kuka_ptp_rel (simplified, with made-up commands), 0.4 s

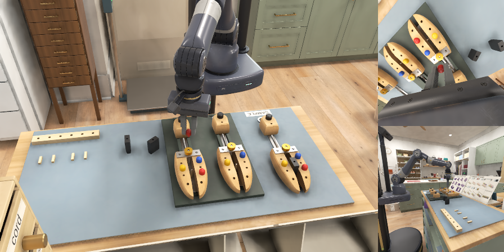R joints 33 49 54 0 77 -3, 542 -314 148, 0 0 -100, -50 -87 0, 17. Torso joints 541. Base. Camera 1218 -551 766, -72 25 -64, 32 95 1

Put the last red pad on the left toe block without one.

PTP_REL {A1 -10.23, A2 4.03, A3 -6.12, A4 0.11, A5 1.80, A6 -0.92}
GRIP(10.8)
